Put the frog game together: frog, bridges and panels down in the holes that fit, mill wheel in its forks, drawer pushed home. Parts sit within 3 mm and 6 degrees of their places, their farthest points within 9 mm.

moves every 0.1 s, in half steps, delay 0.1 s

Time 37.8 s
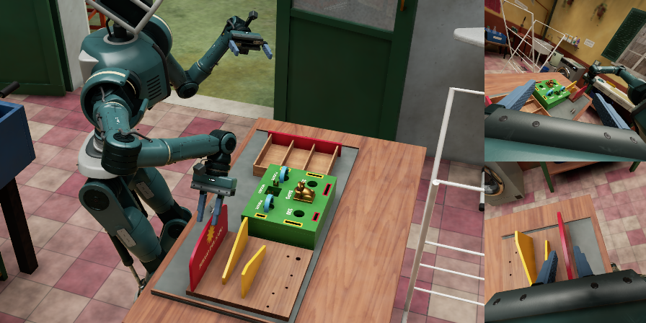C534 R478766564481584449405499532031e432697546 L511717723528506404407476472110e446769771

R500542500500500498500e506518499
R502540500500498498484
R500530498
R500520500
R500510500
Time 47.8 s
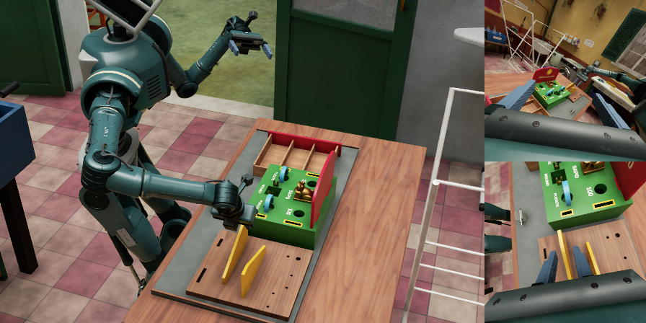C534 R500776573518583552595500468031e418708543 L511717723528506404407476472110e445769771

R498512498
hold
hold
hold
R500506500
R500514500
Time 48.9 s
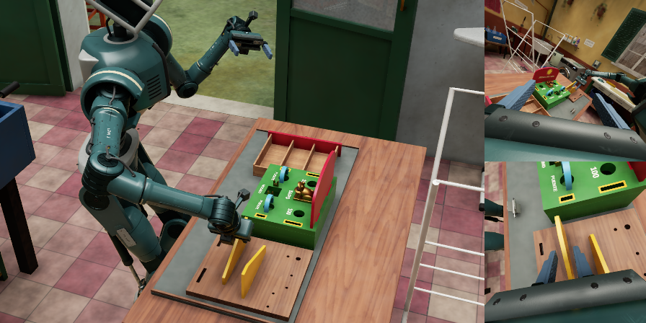C534 R499787572517584552595500468031e421710544 L511717723528506404407476472110e445769771

R500520500
R500510498
hold
hold
R500500500500500500485
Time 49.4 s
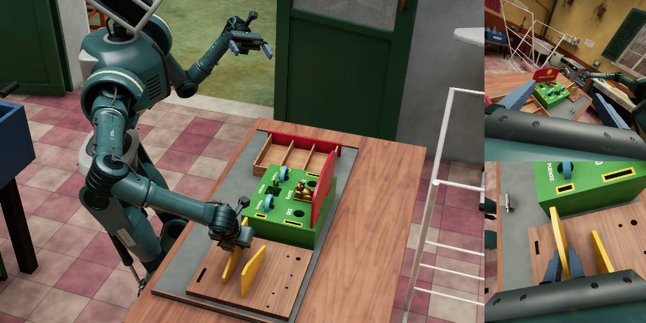C534 R499791572517584552595500468015e422711544 L511717723528506404407476472110e445769771

hold
hold
hold
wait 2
R500494500
R500486500
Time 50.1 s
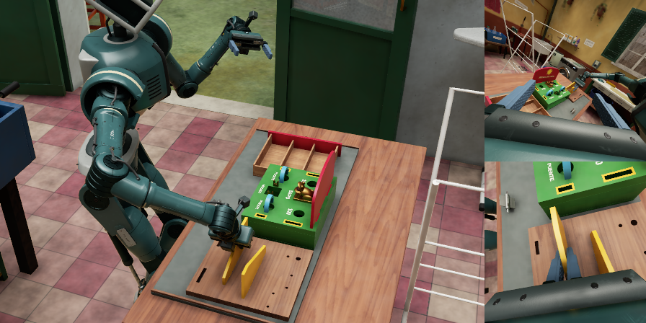C534 R499790572517584552595500468007e422710544 L511717723528506404407476472110e445769771

R500472500
R500460502
R505446507500504500500
R511436516500508500500
R520432531500516502500
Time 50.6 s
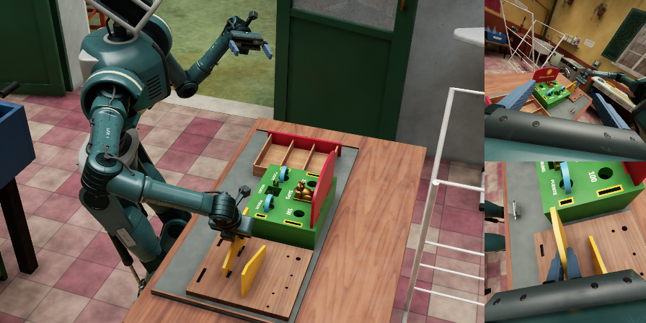C534 R500779574519584551594500465007e419708543 L511717723528506404407476472110e445769771

R531428547500526500500
R543432563500534500500
R549436574502542500500e521488502 Le502500500
R554446581502546500500
R557452583500546500500
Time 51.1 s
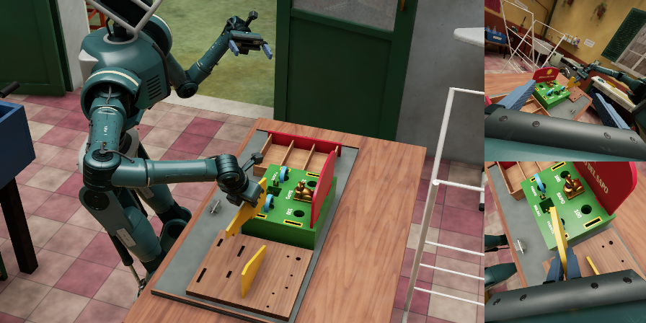C534 R511762590534584542578500437007e422706544 L511717723528506404407476472110e446769771

R555464585500548500500
R557470587502552500500
R558478589502552500500
R560482590502552500500e606478543
R560490588500554500500
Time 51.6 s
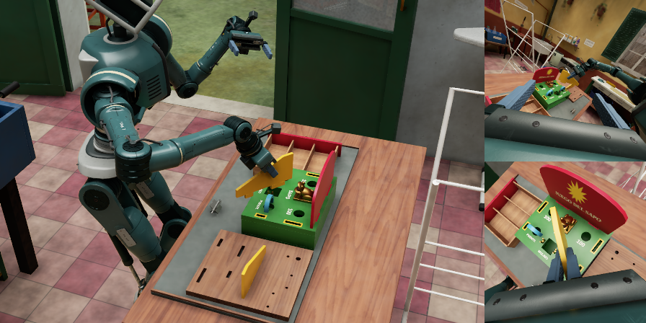C534 R526755613548584524544500410007e444702550 L511717723528506404407476471110e446769771

R559496586500554500500
R555504587502554500500
R555512587502554500500
R553522586500552498500
R551528584500548498500e588510618
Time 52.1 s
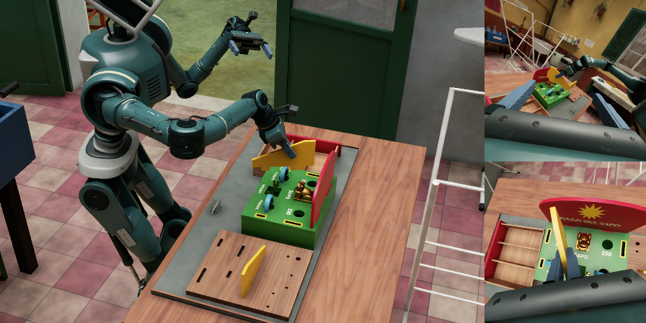C534 R542757636554584498497500400007e473701573 L511717723528506404407476471110e446769771

R547540575500544500500e568514611
R542546561502538500500
R534552540502526500500
R528548521500516500500
R519538504
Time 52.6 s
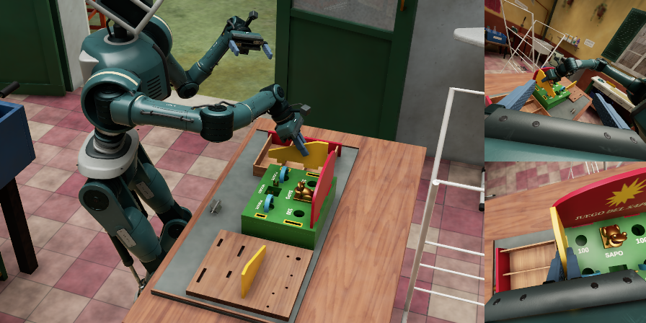C534 R552768650551584482468500405007e486707596 L511717723528506404407476472110e446769771

R510522500
R504510497
hold
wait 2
R502502500
R506504497
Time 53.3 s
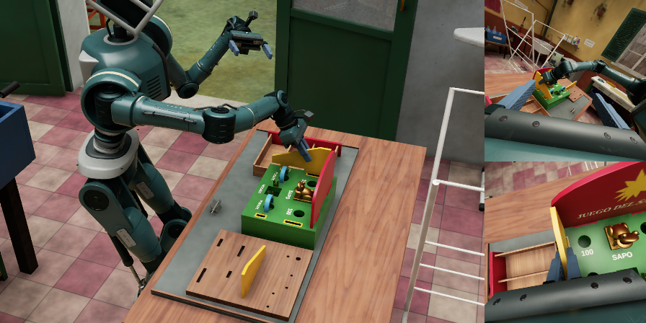C534 R554772649551584482467500405007e486709597 L511717723528506404407476472110e446769771

R506508497502500500500
R502510500
R500512500
R500512500
R500512500
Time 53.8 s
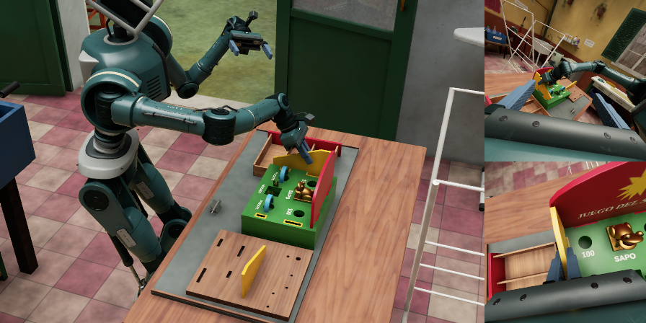C534 R555774649551584483467500406007e486710598 L511717723528506404407476472110e446769771

R500516500
R500518500
R500520498
R500522498
R500522498
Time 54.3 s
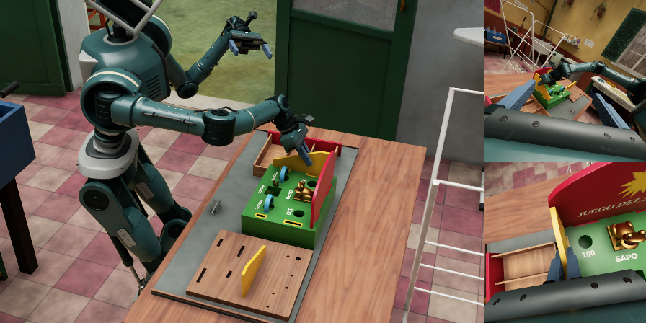C534 R554775649551584483467501405007e486711598 L511717723528506404407477472110e446769771

hold
hold
R500512500498500500500
hold
R500510498500500500517
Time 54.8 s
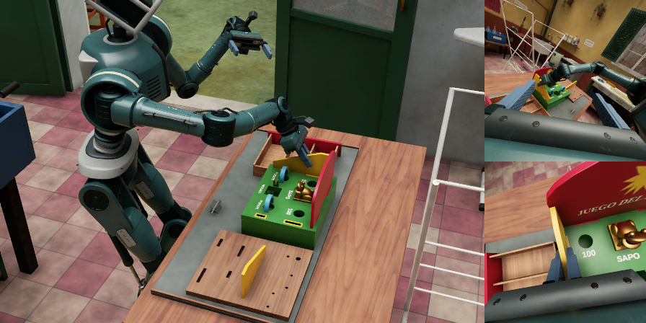C534 R555776649551584482467500406007e486712598 L511717723528506404407477472110e446770771

R500506500
R502496500
hold
R500494500
R500490500
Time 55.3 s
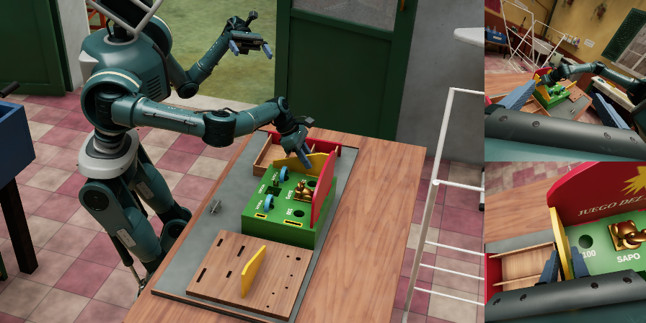C534 R555776649551584483467500406024e486711598 L511717723528506404407476472110e446769771

R500478500
R500458498
R497438496500502500500
R493426483500508500500
R485428466500514500507
